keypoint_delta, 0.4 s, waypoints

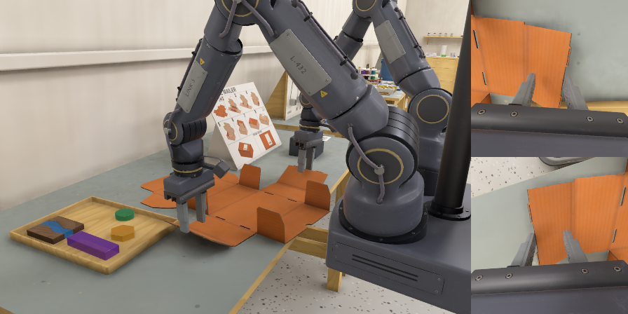R 233 402 1229, -5 100 -7, -62 -9 -78, 43. L -86 402 822, 6 100 7, -61 9 -79, 42. Base. Camera 462, 1 29 96, 100 -2 0

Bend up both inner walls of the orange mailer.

R493473489456501446466472457 L509473512543500553534472541 B500500500
